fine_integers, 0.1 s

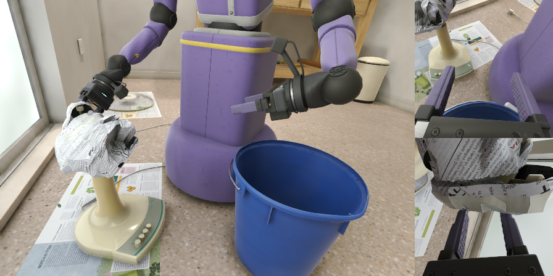R 411 -208 294, 75 1 -66, 66 -9 74, 38. L 267 171 388, 3 -92 -39, -100 -4 0, 68. Camera 712 336 534, -78 -44 -45, -52 85 7
41105,-20832,29357,18060,16644,8259,3800,26738,17061,38755,15359,-14761,10102,6800

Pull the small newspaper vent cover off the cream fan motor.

42096,-20708,28487,18077,16646,8239,3800,26723,17047,38765,15356,-14758,10100,6800
